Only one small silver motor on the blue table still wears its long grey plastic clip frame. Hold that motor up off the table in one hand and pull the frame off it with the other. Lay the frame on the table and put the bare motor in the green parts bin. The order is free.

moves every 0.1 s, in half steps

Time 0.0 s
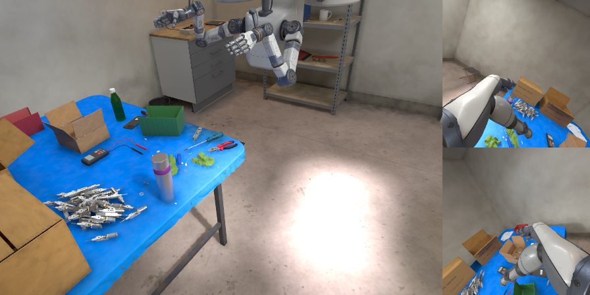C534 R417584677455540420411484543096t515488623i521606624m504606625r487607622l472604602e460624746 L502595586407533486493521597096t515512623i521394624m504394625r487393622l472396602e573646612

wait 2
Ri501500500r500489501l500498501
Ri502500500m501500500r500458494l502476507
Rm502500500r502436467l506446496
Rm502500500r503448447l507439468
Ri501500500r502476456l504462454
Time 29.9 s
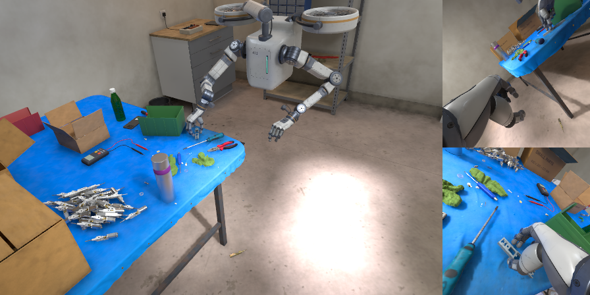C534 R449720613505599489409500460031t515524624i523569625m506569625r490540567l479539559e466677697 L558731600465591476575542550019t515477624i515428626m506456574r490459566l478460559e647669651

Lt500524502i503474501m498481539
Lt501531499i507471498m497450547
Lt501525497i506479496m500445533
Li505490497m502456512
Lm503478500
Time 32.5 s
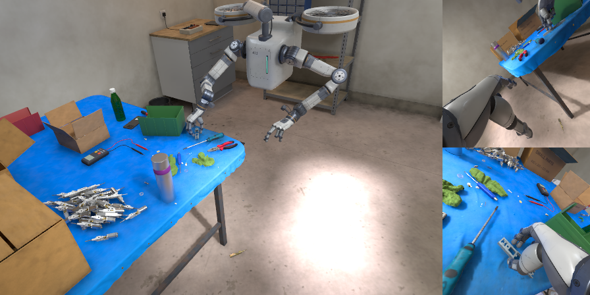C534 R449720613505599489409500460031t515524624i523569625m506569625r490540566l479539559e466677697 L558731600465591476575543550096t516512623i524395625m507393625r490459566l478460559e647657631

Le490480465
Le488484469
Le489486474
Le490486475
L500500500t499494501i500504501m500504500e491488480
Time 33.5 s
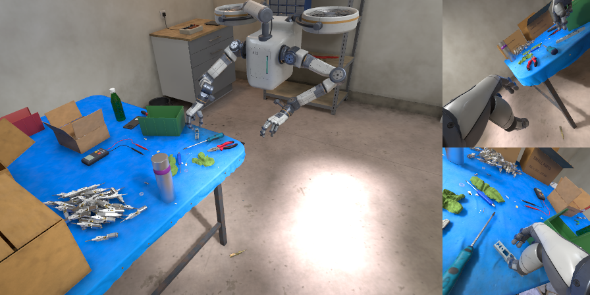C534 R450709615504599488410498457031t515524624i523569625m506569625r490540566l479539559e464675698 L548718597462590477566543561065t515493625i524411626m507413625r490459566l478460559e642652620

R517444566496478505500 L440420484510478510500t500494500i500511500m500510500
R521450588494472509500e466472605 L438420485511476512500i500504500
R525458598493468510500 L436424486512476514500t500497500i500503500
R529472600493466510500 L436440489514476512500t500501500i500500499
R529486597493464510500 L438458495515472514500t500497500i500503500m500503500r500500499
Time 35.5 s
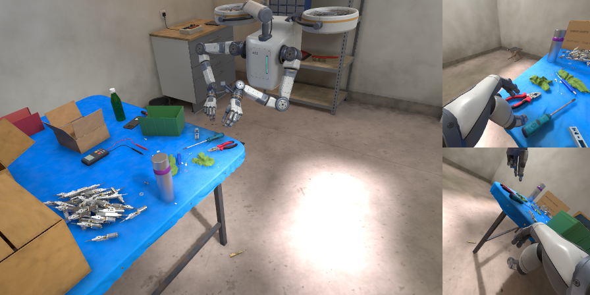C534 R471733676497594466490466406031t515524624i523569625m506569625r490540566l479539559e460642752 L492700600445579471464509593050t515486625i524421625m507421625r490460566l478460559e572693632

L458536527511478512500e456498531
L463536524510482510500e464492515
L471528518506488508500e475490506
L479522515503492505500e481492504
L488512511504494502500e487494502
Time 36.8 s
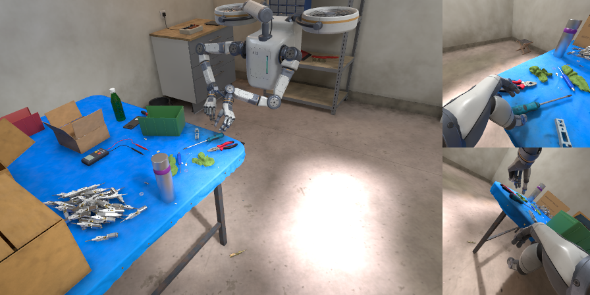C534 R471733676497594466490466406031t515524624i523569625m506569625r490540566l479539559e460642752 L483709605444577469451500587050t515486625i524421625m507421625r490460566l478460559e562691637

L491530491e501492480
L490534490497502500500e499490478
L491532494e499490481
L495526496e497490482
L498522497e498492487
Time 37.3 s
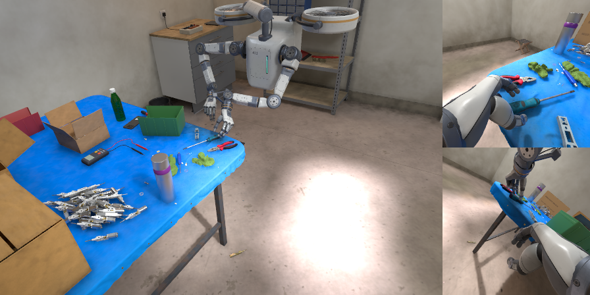C534 R471733676497594466490466406031t515524624i523569625m506569625r490540566l479539559e460642752 L481717603444576468451501587050t515486625i524421625m507421625r490460566l478460559e561688632

L496518498e497494490
L497514500e497496492
L499508498e498496494
R500500500 Le499496496
L500502500
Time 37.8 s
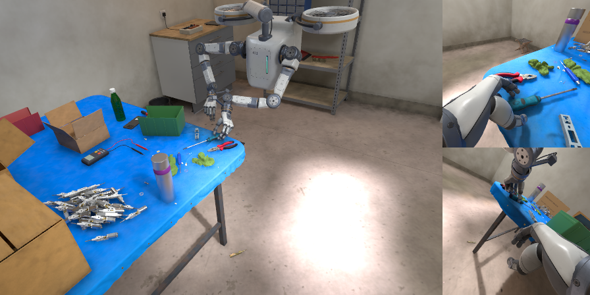C534 R471733676497594466490466406031t515524624i523569625m506569625r490540566l479539559e460642752 L480720603444576468451501587050t515486625i524421625m507421625r490460566l478460559e561687630

hold
hold
hold
Lt500495500i500505500m500505500
hold
Lt500495500i500505500m500505500
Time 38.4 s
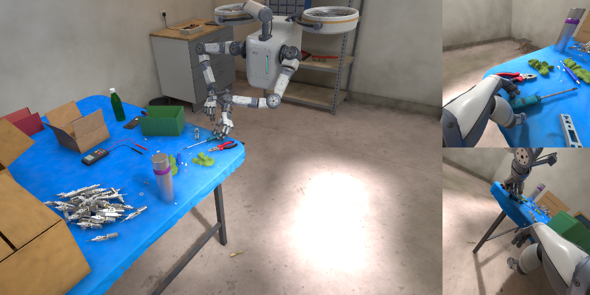C534 R471733676497594466490466406031t515524624i523569625m506569625r490540566l479539559e460642752 L480721603444577468451501587042t515482625i524425625m507425625r490460566l478460559e561687630

Lt500495500i500505500m500505500
Lt500495500i500505500m500505500
Li500505500m500505500
Lt500495500i500505500m500505500
Lt500495500i500505500m500505500
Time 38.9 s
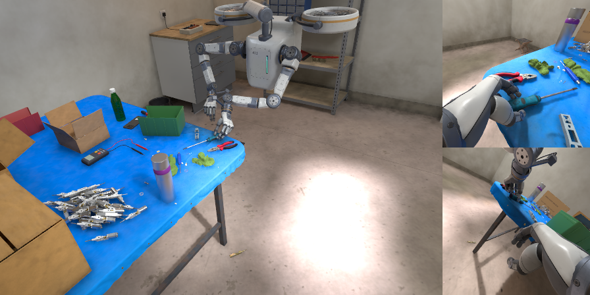C534 R471733676497594466490466406031t515524624i523569625m506569625r490540566l479539559e460642752 L480721603444577468451501587028t515476625i524432625m507432625r490460566l478460559e561687630

Lt500495500i500505500m500505500
Lt500495500i500505500m500505500
Lt500499500i500505500m499500500
Lt500495499i500502500m500502499
L500500500t502477493i498509497m499510496r500500498l501500499
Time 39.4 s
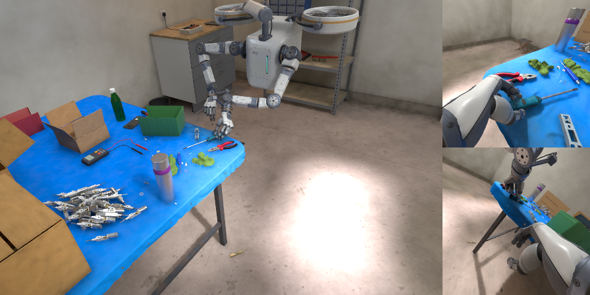C534 R471733676497594466490466406031t515524624i523569625m506569625r490540566l479539559e460642752 L480721603444576468451501587023t515474625i524437626m506435626r490460566l478460559e561687630

Lt504462484i497516494m499518492r500500497l501500497
Lt505456478i497521491m499522489
Lt505458479r500500497
Li496522491m499524488r500500497l500500498
Li495520491l500500498
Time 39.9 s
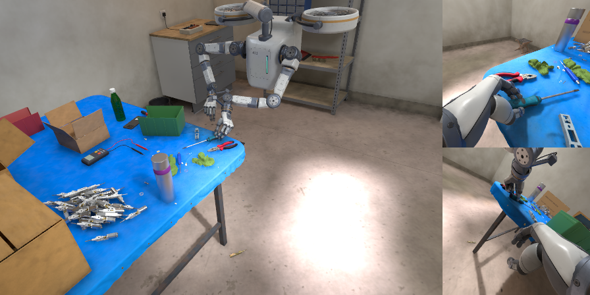C534 R471733676497594466490466406031t515524624i523569625m506569625r490540566l479539559e460642752 L480720603444576468451501587018t516470624i523438625m503436626r491460561l479460556e561687630

Lr499500497l500499498
L503504500
L503500500t502458478r500499497l500499498
L503492500502498499500
L502482499
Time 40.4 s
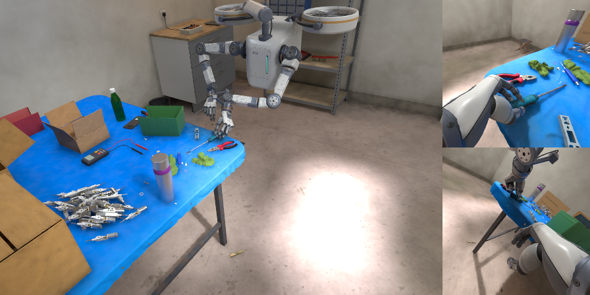C534 R471733676497594466490466406031t515524624i523569625m506569625r490540566l479539559e460642752 L480719603444576468451500587016t517470624i523439625m499438625r490459558l478459553e561687630

L503472500t501459479r500499498l500499498
L508464504503500500500
L513460508t500459479i497520492m506522488r499499499
L516462508
L517466507t499461480m505524486r499499500
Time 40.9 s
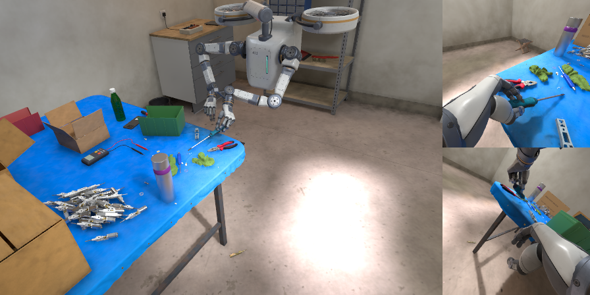C534 R471733676497594466490466406031t515524624i523569625m506569625r490540566l479539559e460642752 L483709605444577469451499587015t515468624i524441624m504435626r490458556l478458551e562687628

L515472507
L509480506e499496491
L504490502i497515493
Lt509462481i497513494
hold
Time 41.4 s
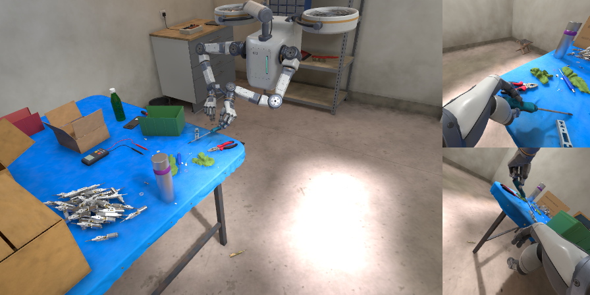C534 R471733676497594466490466406031t515524624i523569625m506569625r490540566l479539559e460642752 L485705605444577469451499587014t506468623i523444623m507432627r490457556l478458551e562686627

Lt514462481
hold
Lt515461481m497529484
Lm498526487r500504502
Lm498523489
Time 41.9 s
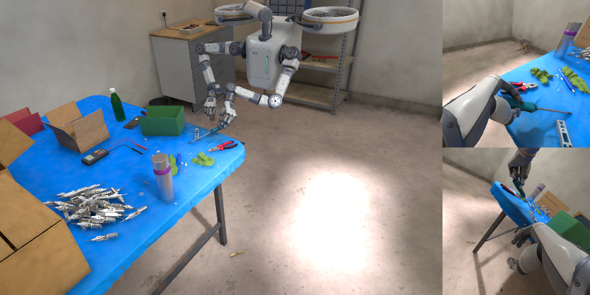C534 R471733676497594466490466406031t515524624i523569625m506569625r490540566l479539559e460642752 L485705605444577469451499587013t507467623i522444623m512434626r490460557l478458551e562686627

Lr500505501
Lr501504502
Lr500502501
Lr500499500
hold
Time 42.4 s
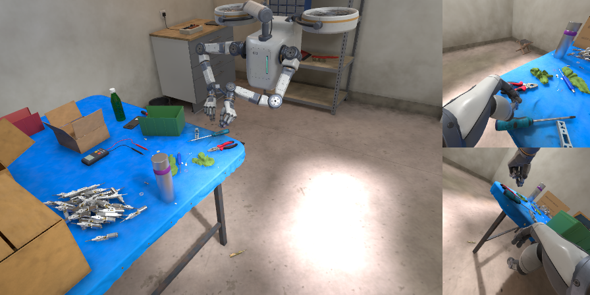C534 R471733676497594466490466406031t515524624i523569625m506569625r490540566l479539559e460642752 L485705605444577469451499587000t512450618i521448622m507443623r490463559l478458551e562686627

Lt509479486
hold
hold
L504490499
L509480499
L513470498
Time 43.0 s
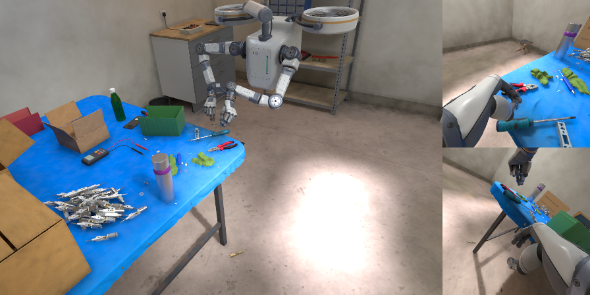C534 R471733676497594466490466406031t515524624i523569625m506569625r490540566l479539559e460642752 L486703605444577469451499587000t512450617i521448622m507443623r490462558l478458551e563686626

L516466498
L516466498
L515466497
L510472497
L509480499e498500504
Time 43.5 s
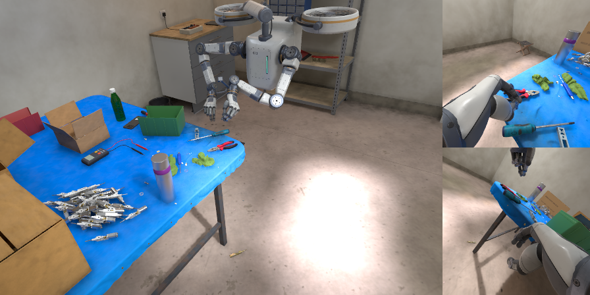C534 R471733676497594466490466406031t515524624i523569625m506569625r490540566l479539559e460642752 L490694605444577469451499587000t512450617i521448622m507443623r490462558l478458551e563685624

L504490499500498500500e499504508
hold
L500500500
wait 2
Lt508484490i500505498m498512495
Lt506494498i501493503m499503498r500501502l501501501
Lt502521508i502475507m500485504r500502526l503506512
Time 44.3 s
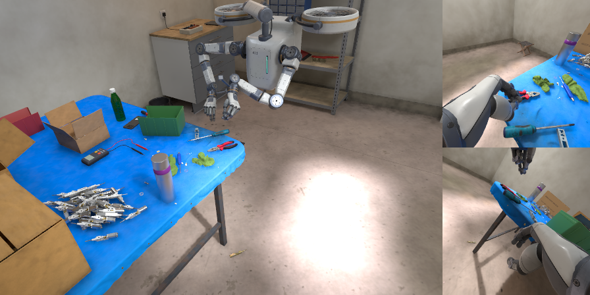C534 R471733676497594466490466406031t515524624i523569625m506569625r490540566l479539559e460642752 L491693605444577469450499587000t514450618i522444624m506442623r490463560l479459552e563685625

Lt500550508i501456504m500464504r497473559l502501538
Lt497555505i500457499m498457503r494439559l497472555
Lt500544498i498476497m497469500r498436536l489439541
Li498487496m498484499l491442516
Lt502509498i499494498m499492498r502485499l495461495
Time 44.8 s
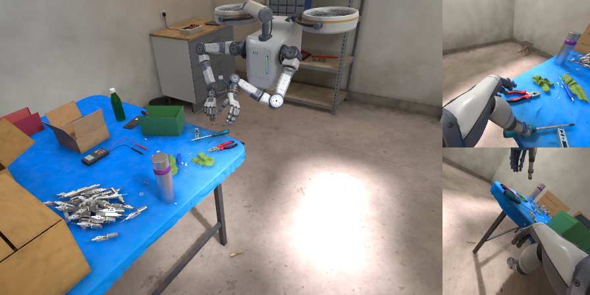C534 R471733676497594466490466406031t515524624i523569625m506569625r490540566l479539559e460642752 L491693605444577469450499587096t514510623i521397625m504397627r488402623l471407608e563685625

Lt501503500r500489498l501488495
Li500499500l501493496
Ll502496498
L500502500t500489501i500511501m500508500r500507500l500501501
L500506503499502496500t500485501i500516501m500513500r500512500l500507504
